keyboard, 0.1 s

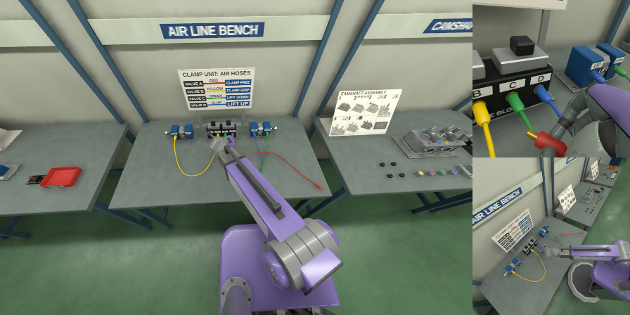R -72 784 643, -28 91 32, 75 0 66, 0, tips 18 36 105, 19 58 104, 7 32 70, -8 29 64, -17 31 56. Base. Camera 855, 0 82 57, 100 0 0

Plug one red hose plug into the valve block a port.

> a17 f2 w7 e6
